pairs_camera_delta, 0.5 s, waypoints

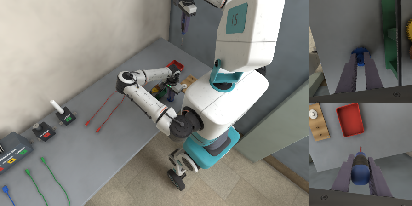R 192 -481 1126, 3 53 85, -40 -77 49, 29. L 109 -36 1174, 2 53 85, -71 -59 38, 15. Base. Camera 1006, -2 -53 -85

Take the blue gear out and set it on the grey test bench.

R: position x=+0 y=+0 z=+0 grip=-29 | L: position x=+0 y=+2 z=+3 grip=+22 | base forward=+0 left=+0 turn_left=+0.0
